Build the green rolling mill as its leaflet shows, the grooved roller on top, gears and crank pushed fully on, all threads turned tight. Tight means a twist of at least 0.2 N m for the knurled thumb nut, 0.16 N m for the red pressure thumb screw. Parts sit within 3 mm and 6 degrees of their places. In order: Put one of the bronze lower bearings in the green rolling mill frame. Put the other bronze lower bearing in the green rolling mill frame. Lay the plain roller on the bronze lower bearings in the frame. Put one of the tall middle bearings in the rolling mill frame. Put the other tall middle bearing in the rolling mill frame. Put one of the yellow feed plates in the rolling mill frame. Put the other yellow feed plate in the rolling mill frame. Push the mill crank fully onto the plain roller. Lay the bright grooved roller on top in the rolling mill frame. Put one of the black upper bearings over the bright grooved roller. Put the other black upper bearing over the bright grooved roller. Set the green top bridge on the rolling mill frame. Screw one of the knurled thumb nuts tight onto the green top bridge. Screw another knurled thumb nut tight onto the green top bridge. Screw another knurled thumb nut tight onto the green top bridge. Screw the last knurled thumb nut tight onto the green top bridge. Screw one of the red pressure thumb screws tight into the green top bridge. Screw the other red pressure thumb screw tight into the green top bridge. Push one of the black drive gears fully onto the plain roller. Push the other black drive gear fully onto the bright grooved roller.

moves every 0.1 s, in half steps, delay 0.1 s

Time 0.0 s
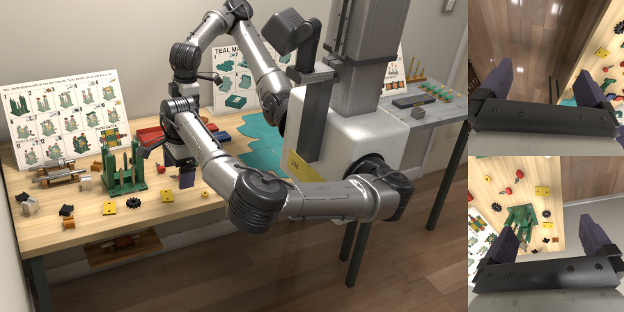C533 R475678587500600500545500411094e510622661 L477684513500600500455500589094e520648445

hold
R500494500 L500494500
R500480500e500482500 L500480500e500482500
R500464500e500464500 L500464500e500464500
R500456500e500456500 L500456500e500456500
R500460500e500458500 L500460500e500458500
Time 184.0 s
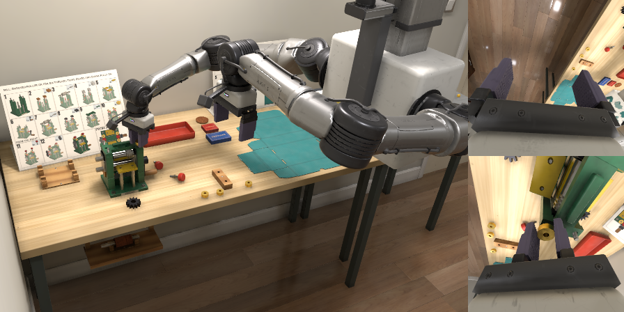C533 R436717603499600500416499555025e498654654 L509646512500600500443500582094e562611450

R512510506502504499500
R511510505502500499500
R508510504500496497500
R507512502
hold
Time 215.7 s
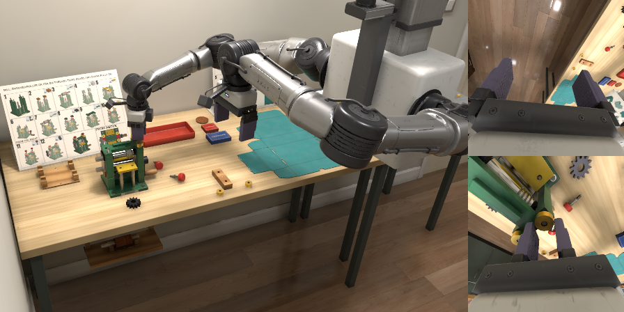C533 R435717615500600500505500600028e501653658 L510646512500600500443500582094e562611450

R435498510500500500507
R462498503501502502500
R509498496
R524500495
hold
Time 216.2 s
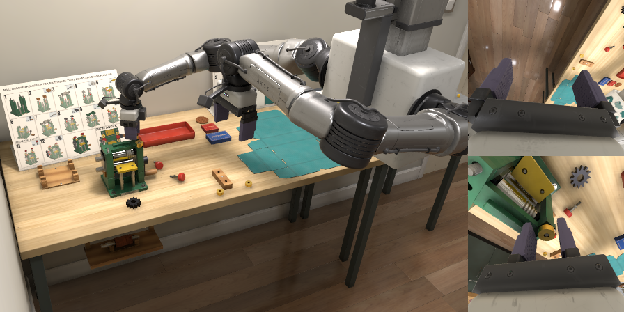C533 R430717615501600500506500600034e499655655 L510646512500600500443500582094e562611450

hold
R500500500
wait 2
R508490497500498500500
R520478493500496500510
R547470486500490500500
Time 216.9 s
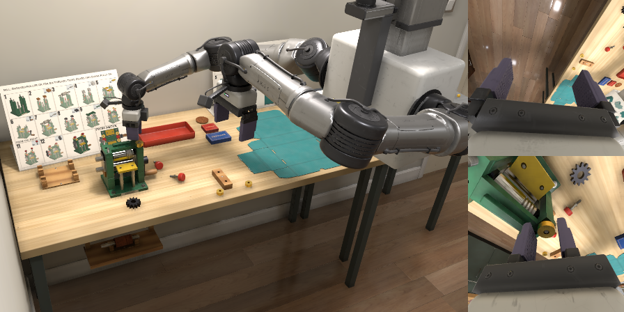C533 R431716615501600500505500600034e500654656 L510646512500600500443500582094e562611450

R573470481500486500500
R594478476500482500500
R605490471499480498500
R606510469499478498500
R605530471499478498500
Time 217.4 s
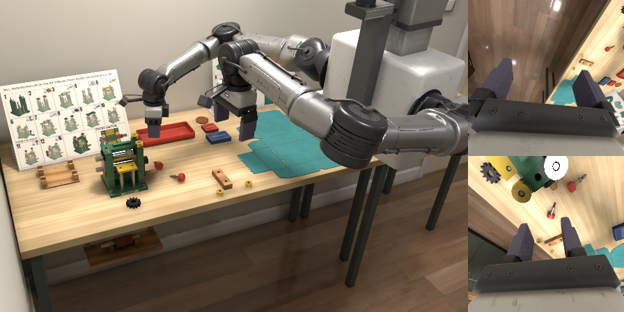C533 R451710609500600500492500600044e507644666 L510646512500600500443500582094e562611450

R600550471499480498500
R594562473500482500500
R591568476502482499500
R591568476500482497500
R590566474499482498500
